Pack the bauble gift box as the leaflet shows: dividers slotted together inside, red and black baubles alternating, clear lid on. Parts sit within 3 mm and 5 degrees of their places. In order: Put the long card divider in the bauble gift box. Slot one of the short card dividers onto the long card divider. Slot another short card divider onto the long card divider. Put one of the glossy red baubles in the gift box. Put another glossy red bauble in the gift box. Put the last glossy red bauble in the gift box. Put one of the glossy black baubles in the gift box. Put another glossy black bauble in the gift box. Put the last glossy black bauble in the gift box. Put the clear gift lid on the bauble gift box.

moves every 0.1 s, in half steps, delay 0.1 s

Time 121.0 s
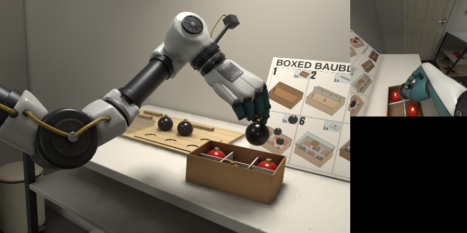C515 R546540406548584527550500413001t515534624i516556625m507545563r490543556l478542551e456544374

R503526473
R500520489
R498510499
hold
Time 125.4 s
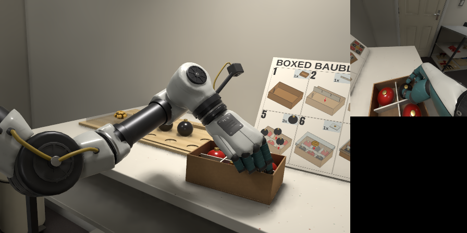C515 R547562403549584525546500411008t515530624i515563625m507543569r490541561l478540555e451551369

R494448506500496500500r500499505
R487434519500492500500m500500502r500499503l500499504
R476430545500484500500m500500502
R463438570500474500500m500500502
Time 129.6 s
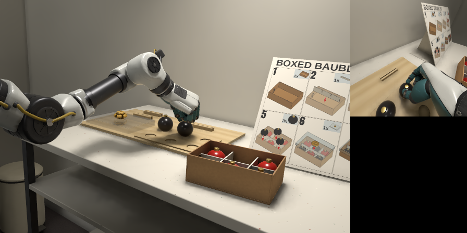C515 R512561488507584554599500487006t515532624i516562626m506544574r490540566l478539560e429544409

Rt499504500i500495500
Rt500504500i501494500
R498498499t500502500i501493500
Ri500497499
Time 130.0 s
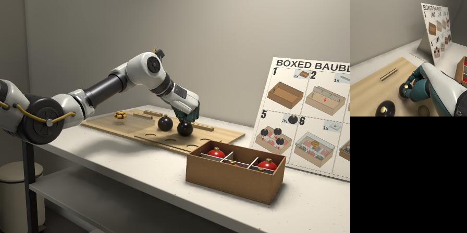C515 R512561488507584554599500487002t515534625i516558627m506544574r490540566l478539560e429544409

Rt501507498i501493497m500500499r500500499l501500499
Rt501511496i502490495m500500497r500500497l501500497
Rt501512496
Rt501513497i502488496m500500497r500500497
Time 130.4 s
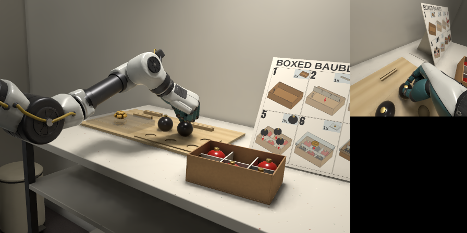C515 R512561488507584554599500487001t515534624i516557626m506544572r490540563l479539557e430544409

Rt500512497m500500497r500500497l501501497
Rt500512497m500500497
Rm500500497r500500497
Rm500500497r500500497l500500498
hold
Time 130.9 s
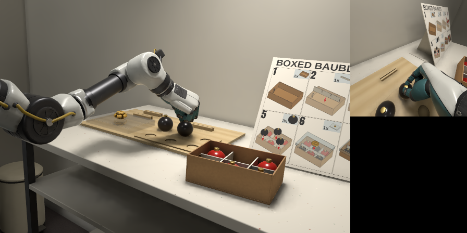C515 R512561488507584554599500487000t515535625i516556626m506544567r490540559l479540553e430544409

Rm500500497r500501498l500500498
hold
Rm500500497r500501499l500501499
hold
Rm500501498r499501499l500501499
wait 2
R496484499r500501499l500501499
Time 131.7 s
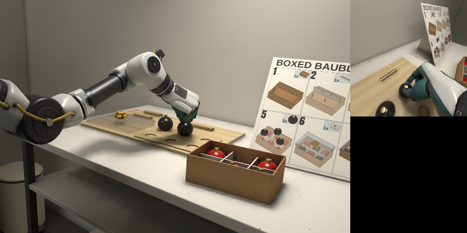C515 R512561488507584554599500487001t515535625i516556626m506545563r490542557l478541551e430544409

R496464499
R499436497t501511497i501489497r500501499
R501418490t502508498i501492498m500500501r500501501l500500501
R511408468500502500500t502507499i501493498m500499503r500500502l501499502
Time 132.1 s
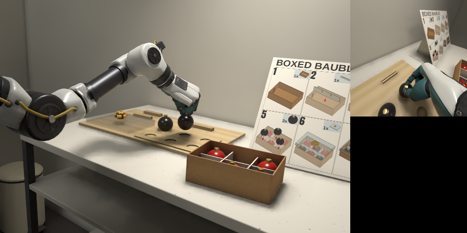C515 R512551487507584554599500487001t514535625i516557627m506545563r490543556l478542551e431541411

R523412447500504500500m500499504r500499503l501499503
R535434423500506500500t501507498r500499503l501499503
R541460406498508499500m500500502
R544478397498508499500
